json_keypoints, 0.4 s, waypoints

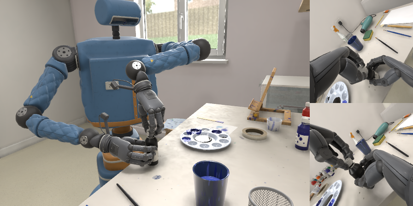R 570 8 63, 0 97 -22, 100 0 0, 35, tips 16 18 124, 26 70 126, 6 71 125, -15 69 121. L 569 13 124, 0 0 -100, -96 -27 0, 19, tips 17 -27 123, 25 -62 125, 6 -63 124, -13 -42 56. Camera 1199 -170 404, -92 30 -27, 32 95 -4
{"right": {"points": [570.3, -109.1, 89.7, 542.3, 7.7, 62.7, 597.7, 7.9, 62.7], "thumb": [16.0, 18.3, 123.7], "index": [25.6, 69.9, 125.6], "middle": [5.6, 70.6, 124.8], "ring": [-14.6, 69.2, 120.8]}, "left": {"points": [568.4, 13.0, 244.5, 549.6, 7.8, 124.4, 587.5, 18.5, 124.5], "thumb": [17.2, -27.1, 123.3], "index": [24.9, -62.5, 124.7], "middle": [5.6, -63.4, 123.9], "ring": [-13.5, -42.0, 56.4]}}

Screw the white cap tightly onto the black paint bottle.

{"right": {"points": [570.2, -108.7, 89.2, 549.6, 8.2, 62.1, 590.2, 8.3, 62.2], "thumb": [17.4, 48.3, 115.8], "index": [23.6, 51.1, 120.3], "middle": [5.6, 60.8, 121.8], "ring": [-14.7, 66.3, 120.1]}, "left": {"points": [568.1, 13.7, 243.0, 556.8, 19.1, 123.1, 579.0, 7.8, 123.0], "thumb": [20.5, -52.4, 115.1], "index": [24.0, -49.7, 120.1], "middle": [5.6, -52.3, 119.2], "ring": [-13.3, -41.6, 57.1]}}
